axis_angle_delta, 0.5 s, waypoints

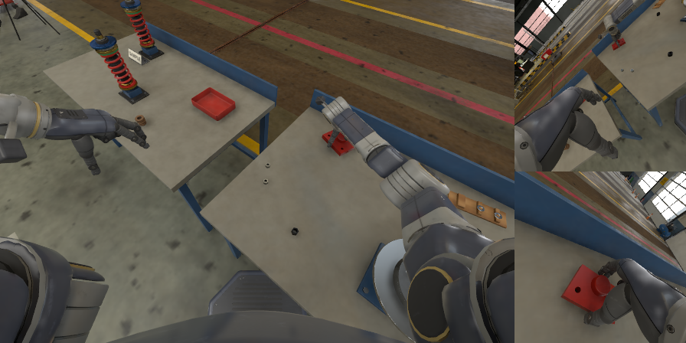R 663 -335 22, 0 0 -100, 48 -88 0, 82, tips 15 -1 125, 24 96 126, 6 95 125, -10 41 66, -21 39 60. L 380 309 289, 0 0 -100, -71 71 0, 96, tips 14 9 124, 23 -102 125, 7 -102 125, -10 -40 66, -22 -39 60. Base. Head 0 57. Camera 103 1 655, 54 0 -84, 0 -100 0

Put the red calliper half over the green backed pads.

right position: 0.0 0.0 0.0; gripper: 6.7; thumb: 0.0 1.4 0.0; index: 0.0 -0.8 0.0; middle: 0.0 -0.9 0.0; ring: 0.0 0.0 0.0; little: 0.1 0.0 -0.1
left position: 0.0 0.0 0.0; thumb: 0.0 0.0 0.1; index: 0.0 0.0 0.0; middle: 0.0 0.0 0.0; ring: 0.0 0.0 0.0; little: 0.1 0.0 -0.1
base: 0.0 0.0 0.0
